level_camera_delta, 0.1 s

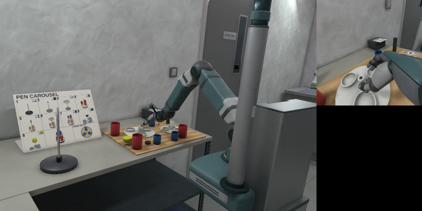R -53 488 1509, -74 64 20, 26 0 97, 52, tips 15 13 124, 21 80 126, 4 80 125. Camera 564, 2 24 97, 100 -7 0

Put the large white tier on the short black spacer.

R494509502500500500491t500505500i500495500m500495500
